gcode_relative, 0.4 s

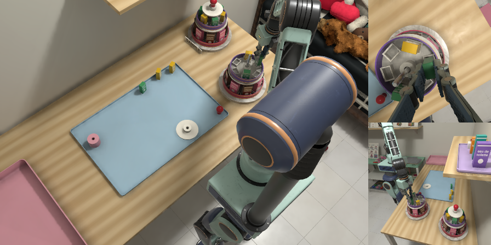R 383 -417 189, 12 -4 -99, -35 -94 0, 18. Base. Camera -136 499 1374, 36 -34 -87, -66 -75 2

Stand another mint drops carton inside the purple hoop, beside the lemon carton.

G91 G1 X0.5 Y0.3 Z-13.2 A-0.5 B0.1 C0.5 S16.9
